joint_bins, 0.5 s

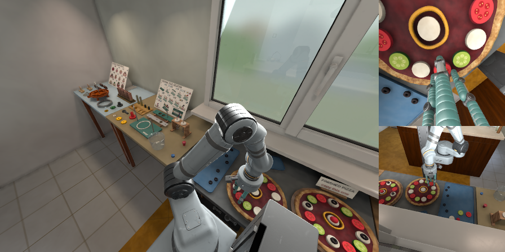R joints 27 102 28 124 -8 32 -41, 9 -309 42, 0 0 -100, -99 11 0, 42. Torso joints 735. Base. Camera -4 104 760, 51 -59 -63, -76 -65 0

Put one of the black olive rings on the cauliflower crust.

128 128 130 128 129 127 127 96 128 128 128 128
